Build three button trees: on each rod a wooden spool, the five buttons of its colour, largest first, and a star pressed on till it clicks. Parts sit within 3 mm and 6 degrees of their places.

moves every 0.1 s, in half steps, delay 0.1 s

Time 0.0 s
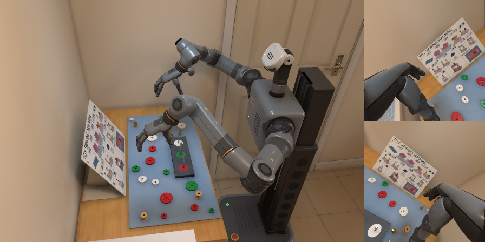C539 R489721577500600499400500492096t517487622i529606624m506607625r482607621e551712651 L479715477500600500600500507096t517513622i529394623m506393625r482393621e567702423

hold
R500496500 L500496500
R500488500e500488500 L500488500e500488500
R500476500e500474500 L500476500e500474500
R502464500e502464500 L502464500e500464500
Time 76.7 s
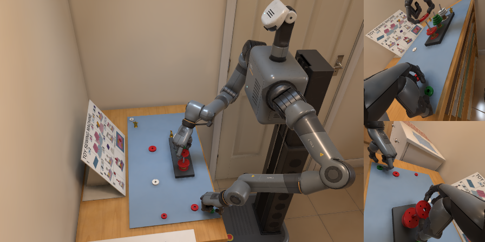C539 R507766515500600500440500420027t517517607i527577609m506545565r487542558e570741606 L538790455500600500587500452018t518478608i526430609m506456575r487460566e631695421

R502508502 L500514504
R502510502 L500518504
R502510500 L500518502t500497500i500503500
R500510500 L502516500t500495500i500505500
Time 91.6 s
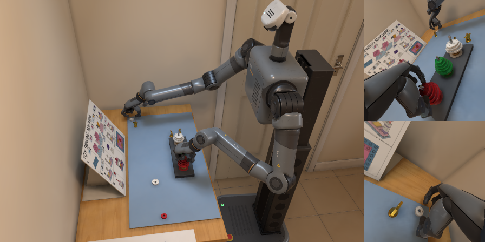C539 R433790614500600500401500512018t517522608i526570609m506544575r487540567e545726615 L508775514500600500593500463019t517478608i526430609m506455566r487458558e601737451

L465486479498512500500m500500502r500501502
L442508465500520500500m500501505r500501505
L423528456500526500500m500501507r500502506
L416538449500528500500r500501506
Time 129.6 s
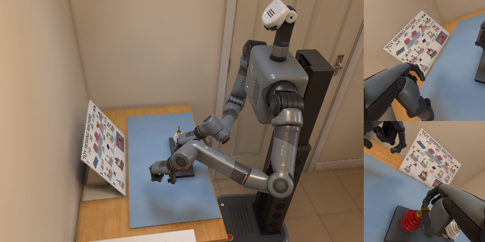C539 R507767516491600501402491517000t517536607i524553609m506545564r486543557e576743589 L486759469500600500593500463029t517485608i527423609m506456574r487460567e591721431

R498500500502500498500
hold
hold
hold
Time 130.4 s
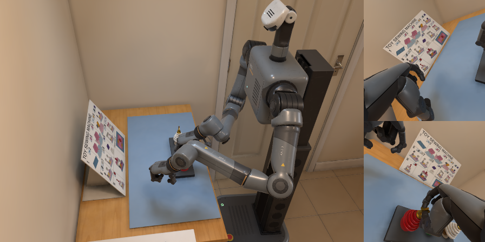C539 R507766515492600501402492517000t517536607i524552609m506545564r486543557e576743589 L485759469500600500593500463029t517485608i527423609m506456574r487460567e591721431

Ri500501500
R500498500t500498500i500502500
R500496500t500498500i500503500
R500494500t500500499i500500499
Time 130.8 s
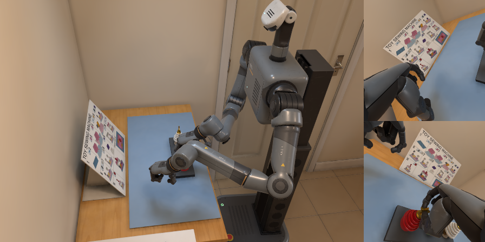C539 R508766516492600501402492517000t517534607i525554610m506545564r486543557e576743589 L485759469500600500593500463029t517485608i527423609m506456574r487460567e591721431

R500484500t500495500i500506500m500500502r500499502
R498474504t500489501i501512499m500499505r500499505
R495466516t501485501i502517500m500499507r500498506
R489464533500500498500t501484502i502517500m500499507r500498506
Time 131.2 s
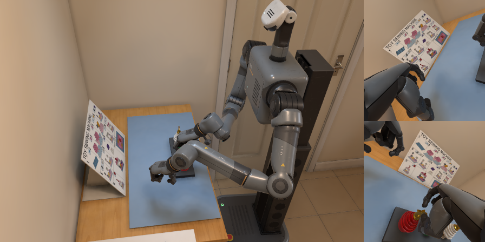C539 R507762516492600501402492517011t517526608i525563609m506544567r487542560e576743588 L485759469500600500593500463029t517485608i527423609m506456574r487460567e591721431

R483470561t500490501m500500505r500499505
R477480585500500498500t500497499m500501503
R475486596500500496500m500501502r500500502e503498564
R473490596t500501499e496494572
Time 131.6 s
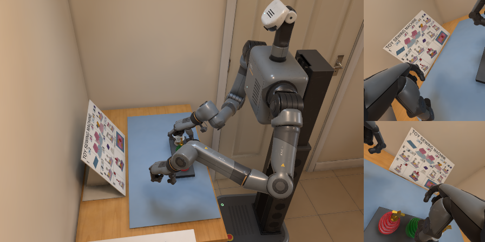C539 R503756531494600501402494517029t517515608i527577609m506544574r487540566e577743595 L485759469500600500593500463029t517485608i527423609m506456574r487460567e591721431

R471490596500500498500m500500501e503492568
R473492594500500496500e512492559
R475492596e516492553
R475490596500502498500e516490551
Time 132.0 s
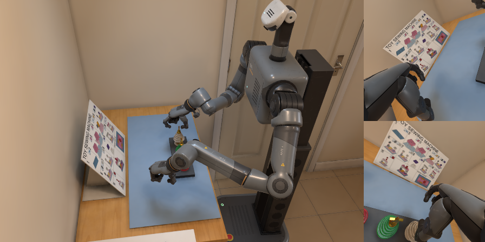C539 R497754552496600501401496517028t517516608i527577609m506544575r487540566e578742610 L485759469500600500593500463029t517485608i527423609m506456574r487460567e591721431

R473490596500502496500e514488549
R473490594
R475492588500500498500
R478494579498500498500
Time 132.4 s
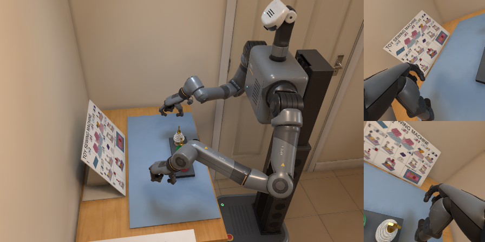C539 R491752574499600500402498517028t517516608i527577609m506544575r487540566e581739621 L485759469500600500593500463029t517485608i527423609m506456574r487460567e591721431

R484494557
R491496535500500498500
R497498516
hold
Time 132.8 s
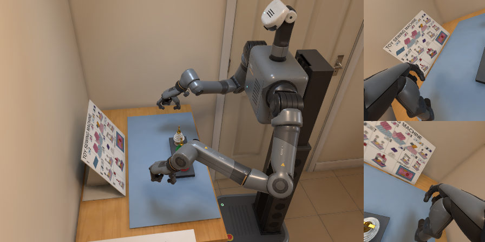C539 R488751585500600499401500517028t517516608i527577609m506544575r487540566e583737626 L485759469500600500593500463029t517485608i527423609m506456574r487460567e591721431

hold
hold
R500500500
hold
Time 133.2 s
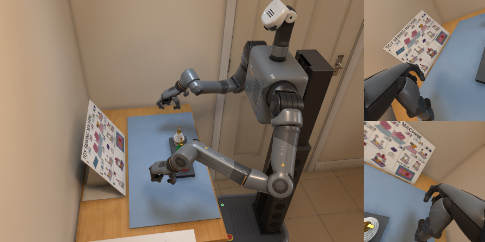C539 R488751585500600500401500517028t517516608i527577609m506544575r487540566e583737626 L485759469500600500593500463029t517485608i527423609m506456574r487460567e591721431

hold
hold
R500500500
hold
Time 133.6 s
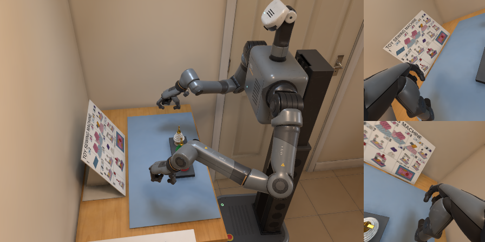C539 R488751585500600500401500517028t517516608i527577609m506544575r487540566e583737626 L485759469500600500593500463029t517485608i527423609m506456574r487460567e591721431

hold
hold
hold
hold
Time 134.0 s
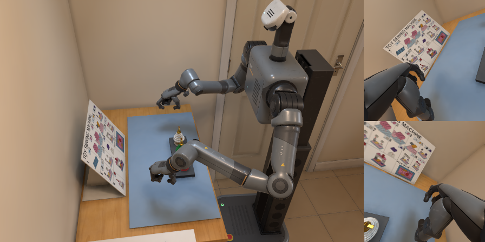C539 R488751585500600500401500517028t517516608i527577609m506544575r487540566e583737626 L485759469500600500593500463029t517485608i527423609m506456574r487460567e591721431

done
